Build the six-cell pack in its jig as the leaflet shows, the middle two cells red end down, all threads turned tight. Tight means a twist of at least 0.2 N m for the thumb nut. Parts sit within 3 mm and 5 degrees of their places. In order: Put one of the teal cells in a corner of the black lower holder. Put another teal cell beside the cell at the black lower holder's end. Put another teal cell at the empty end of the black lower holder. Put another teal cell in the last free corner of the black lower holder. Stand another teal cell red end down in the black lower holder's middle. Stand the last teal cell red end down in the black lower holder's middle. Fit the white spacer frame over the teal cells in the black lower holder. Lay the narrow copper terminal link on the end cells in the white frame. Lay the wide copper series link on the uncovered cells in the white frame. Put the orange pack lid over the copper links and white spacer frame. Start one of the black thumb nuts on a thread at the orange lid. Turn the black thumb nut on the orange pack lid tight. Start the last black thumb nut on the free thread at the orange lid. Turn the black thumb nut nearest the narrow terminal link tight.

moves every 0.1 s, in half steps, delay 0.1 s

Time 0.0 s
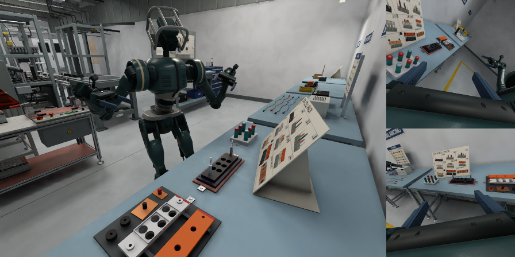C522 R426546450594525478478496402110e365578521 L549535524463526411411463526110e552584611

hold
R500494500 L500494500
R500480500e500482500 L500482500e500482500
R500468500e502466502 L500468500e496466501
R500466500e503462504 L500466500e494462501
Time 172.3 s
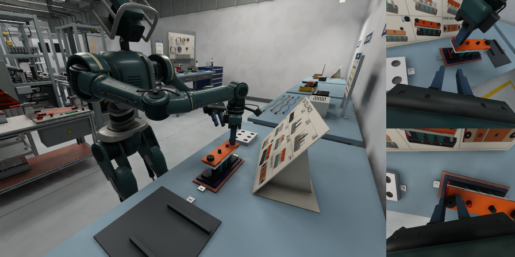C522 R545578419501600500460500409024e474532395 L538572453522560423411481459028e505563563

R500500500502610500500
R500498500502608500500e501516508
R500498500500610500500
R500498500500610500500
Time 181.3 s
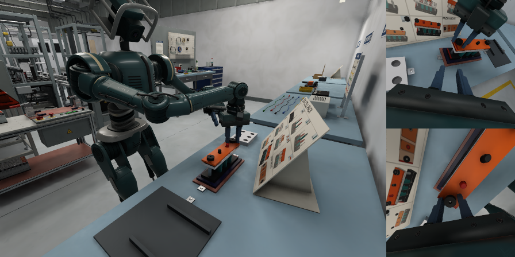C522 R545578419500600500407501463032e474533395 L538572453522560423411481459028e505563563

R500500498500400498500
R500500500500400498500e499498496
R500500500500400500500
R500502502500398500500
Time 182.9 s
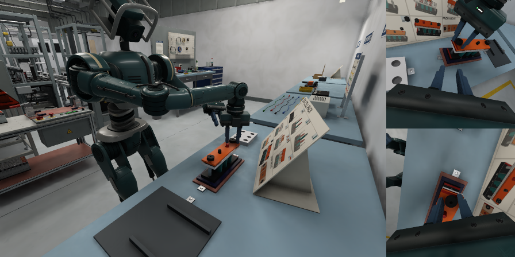C522 R545578419501600500600499498032e474527392 L538572453522560423411481459028e505563563

hold
R500500500500500500482
hold
hold
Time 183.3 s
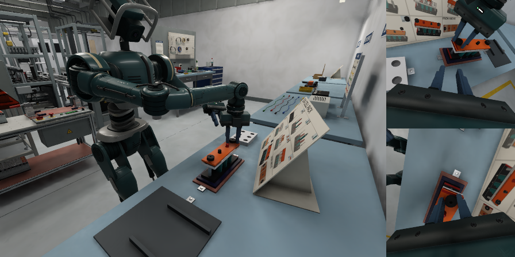C522 R545578419501600500600499498025e474527392 L538572453522560423411481459028e505563563

hold
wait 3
R500502500500542502500e501508506
R500502500500586502500
R500502500500602500500
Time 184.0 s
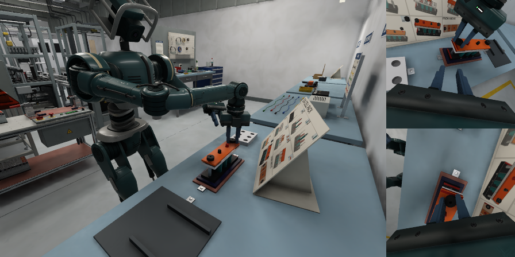C522 R545578419500600500597500476024e474528393 L538572453522560423411481459028e505563563

R500500500500602500500
R500500500500602500500
R500500500500602500500
R502500500500602500500e499514506
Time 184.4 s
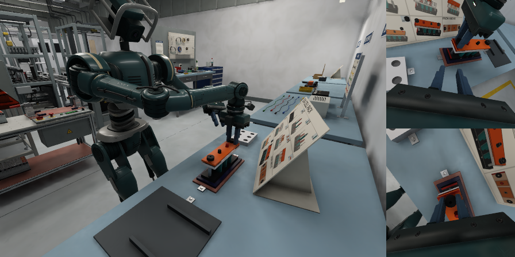C522 R545578419501600500553499415024e474529393 L538572453522560423411481459028e505563563

R502500500500604500500
R500500500502604500500
R500500500502602500500
R500500500502600500500
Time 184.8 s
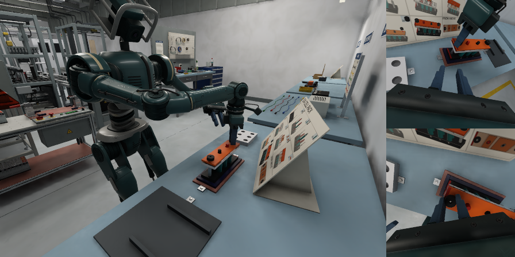C522 R545578419501600500477500403024e474532394 L538572453522560423411481459028e505563563

R500500500502602500500
R500500500502604500500
R500500500502604500500
R500500500502604500500
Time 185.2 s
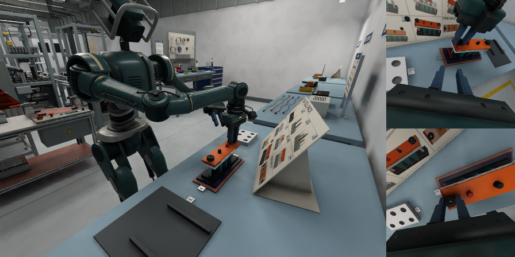C522 R545578419501600499416500446024e474533395 L538572453522560423411481459028e505563563

R500500500502602500500
R500500500502602500500e498518509
R500500500502604500500
R500500500502604500500
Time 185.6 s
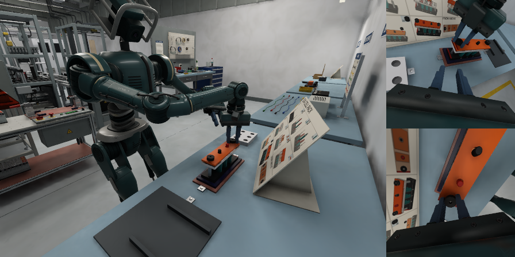C522 R545578419501600500402501521024e474536397 L538572453522560423411481459028e505563563

R500500500502598500500
R500500500502570500500
R500500500502536500500
R500500500500516500500
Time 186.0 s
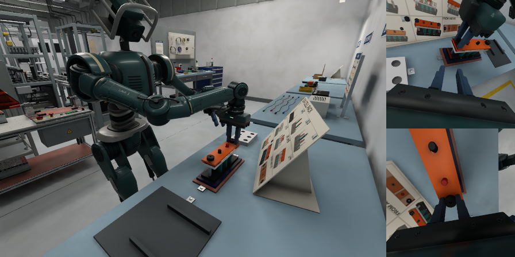C522 R545578419501600500430501571024e474537398 L538572453522560423411481459028e505563563

hold
hold
hold
hold
R500500500500502500510
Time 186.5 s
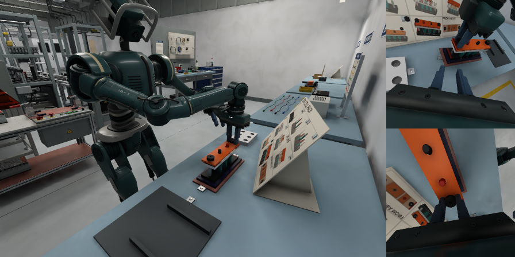C522 R545578419501600500433501574024e474537398 L538572453522560423411481459028e505563563

R500500500500502500509
hold
hold
hold
Re500486490
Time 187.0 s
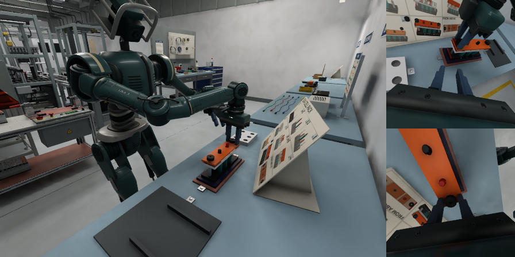C522 R545578419501600500433501574033e474537398 L538572453522560423411481459028e505563563

Re500470480
Re502464479
R500502500e503464483
Re501458484
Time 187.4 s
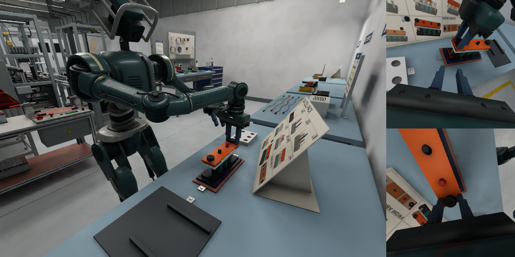C522 R545578419501600500433501574033e474530394 L538572453522560423411481459028e505563563

R498502500e504458487
R498502500500500502500e501460492
Re504460497
Re502460500
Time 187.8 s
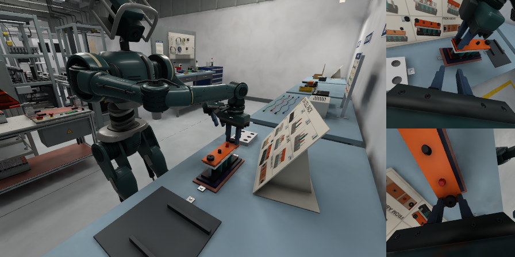C522 R545578419501600500433500574033e475521392 L538572453522560423411481459028e505563563

Re504458501
Re500456502
R500492498e501468504
R498478498
